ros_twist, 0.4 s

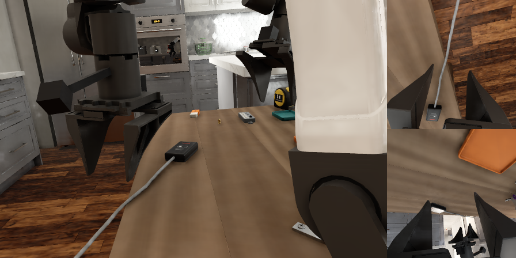R 253 -82 93, 14 42 -90, -94 33 1, 75. L 367 277 60, 6 0 -100, 97 22 5, 59. Camera 72 508 207, 54 -80 -27, -84 -54 -7

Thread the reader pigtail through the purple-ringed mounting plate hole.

right_twist: {linear: {x: -0.038, y: 0.018, z: -0.012}, angular: {x: 0.06, y: -0.06, z: 0.18}}
right_gripper: {position: 0.075}
left_twist: {linear: {x: 0.012, y: -0.005, z: -0.022}, angular: {x: 0.00, y: 0.00, z: -0.20}}
left_gripper: {position: 0.059}
